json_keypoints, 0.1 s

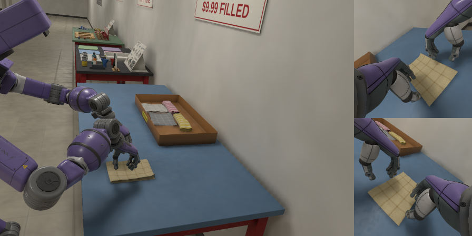R 560 -46 74, -10 11 -99, 95 30 -6, 39, tips 14 20 124, 21 74 126, 4 74 126, -13 74 122. L 557 82 74, -10 -12 -99, -95 29 6, 40, tips 15 -19 124, 21 -74 125, 4 -74 125, -13 -75 121. Base. Camera 384 -1011 694, 34 86 -37, 94 -32 12
{"right": {"points": [572.2, -59.4, 192.9, 532.3, -54.9, 76.1, 588.2, -37.1, 72.5], "thumb": [14.5, 20.0, 124.4], "index": [21.1, 73.7, 125.8], "middle": [3.7, 73.8, 125.7], "ring": [-12.5, 74.2, 122.0]}, "left": {"points": [568.7, 96.4, 192.7, 528.6, 91.1, 75.9, 585.5, 73.7, 72.4], "thumb": [15.1, -19.4, 124.5], "index": [21.0, -74.0, 125.5], "middle": [3.7, -73.9, 125.3], "ring": [-12.6, -74.8, 121.4]}, "base": [0.0, 0.0, 0.000]}

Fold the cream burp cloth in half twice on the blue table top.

{"right": {"points": [553.5, -59.3, 184.1, 512.8, -56.7, 67.1, 571.8, -37.3, 63.5], "thumb": [15.4, 18.2, 124.4], "index": [21.1, 75.5, 125.8], "middle": [3.7, 75.7, 125.7], "ring": [-12.5, 75.7, 122.0]}, "left": {"points": [550.1, 95.8, 184.6, 509.2, 91.9, 67.6, 568.7, 73.7, 64.0], "thumb": [15.2, -18.7, 124.5], "index": [21.0, -75.9, 125.5], "middle": [3.7, -75.4, 125.3], "ring": [-12.6, -75.9, 121.4]}, "base": [0.2, 0.0, 0.000]}
